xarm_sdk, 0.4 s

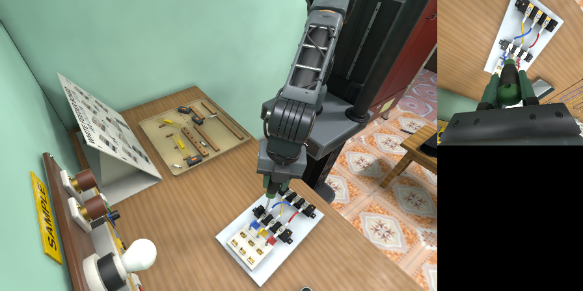R 486 248 1011, -2 -1 -100, -70 72 1, 31. Base. Camera 796 447 1484, -41 -56 -72, -81 58 0
arm.set_servo_cartesian([486.4, 248.0, 1011.1, 179.6, -1.0, -135.8])
arm.set_gripper_position(280)
base.move(0.0, 0.0, 0.0)

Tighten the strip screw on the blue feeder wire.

arm.set_servo_cartesian([485.2, 249.2, 1016.2, 179.8, -0.7, -104.4])
arm.set_gripper_position(197)
